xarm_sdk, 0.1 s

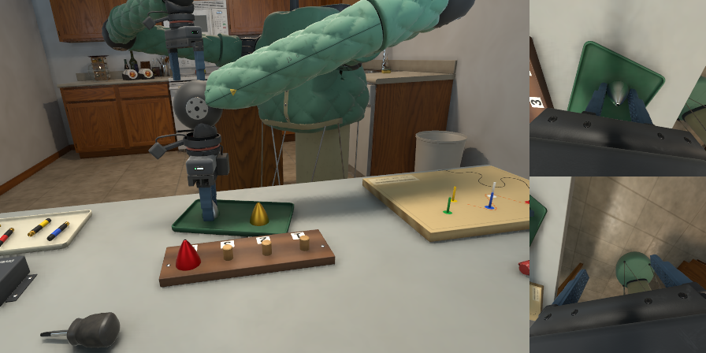R 634 98 1061, 0 0 -100, 0 -100 0, 110. L 812 399 817, 0 0 -100, -71 -71 0, 38. Camera 1148 907 1102, -66 -67 -35, -70 71 -5
right.set_servo_cartesian([634.2, 97.6, 1061.5, 179.9, 0.1, 0.0])
right.set_gripper_position(850)
left.set_servo_cartesian([812.1, 399.0, 816.8, -179.9, -0.2, -45.0])
left.set_gripper_position(296)

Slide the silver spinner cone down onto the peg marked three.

right.set_servo_cartesian([634.1, 97.7, 1061.5, 179.9, 0.1, 0.0])
left.set_servo_cartesian([812.5, 399.4, 816.8, -179.8, -0.2, -45.0])
left.set_gripper_position(272)
